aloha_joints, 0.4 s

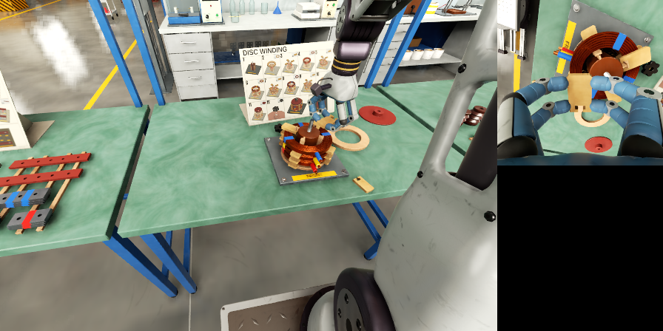R joints 16 16 111 0 53 -37, 748 -134 1031, 0 -1 -100, 93 36 0, 27, tips 19 -22 130, 18 21 129, -18 21 129, -18 -21 129. Torso joints 402. Base. Camera 294 176 1374, 68 -12 -72, -17 -99 0
[0.278, 0.286, 1.933, -0.006, 0.920, -0.638, 0.21, 0.019, -0.022, 0.130, 0.018, 0.021, 0.129, -0.018, 0.021, 0.129, -0.018, -0.021, 0.129, 0.402, 0.000, 0.000, 0.000]

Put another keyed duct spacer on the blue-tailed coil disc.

[0.151, 0.328, 2.013, 0.005, 0.801, -0.895, 0.10, 0.019, -0.014, 0.125, 0.018, 0.009, 0.123, -0.018, 0.008, 0.122, -0.018, -0.008, 0.122, 0.402, 0.000, 0.000, 0.000]
